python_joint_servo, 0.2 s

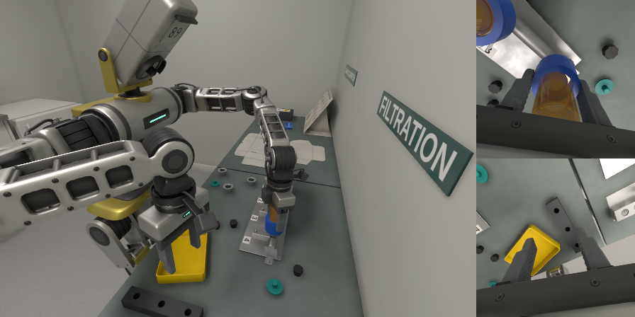R joints 112 72 -102 123 -80 94 65, 351 -290 243, 0 0 -100, -25 -97 0, 55. L joints 95 5 -111 72 -78 72 97, 486 -11 120, 0 0 -100, 54 -84 0, 57. Torso joints 417. Base. Camera 534 -531 594, -27 84 -46, 95 31 1
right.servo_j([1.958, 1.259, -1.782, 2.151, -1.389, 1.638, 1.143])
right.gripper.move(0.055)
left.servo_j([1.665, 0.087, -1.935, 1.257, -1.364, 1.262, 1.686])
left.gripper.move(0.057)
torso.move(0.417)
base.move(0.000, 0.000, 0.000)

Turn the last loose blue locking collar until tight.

right.servo_j([1.958, 1.259, -1.781, 2.153, -1.389, 1.638, 1.144])
left.servo_j([1.646, 0.099, -1.903, 1.264, -1.395, 1.283, 1.151])
left.gripper.move(0.052)
